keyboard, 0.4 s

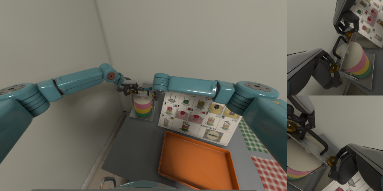R 83 441 414, 1 100 1, 25 -1 97, 5, tips 17 32 106, 20 59 107, 7 45 63. L -79 440 446, 0 100 0, -73 0 -68, 13, tips 16 -28 106, 17 -66 108, 6 -45 63. Base. Head 0 46. Camera 630, 0 72 69, 100 0 0

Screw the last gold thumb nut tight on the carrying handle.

R> x5 thumb 1 3 -1 index 0 -4 -1 L> r1 x13 thumb 2 -1 0
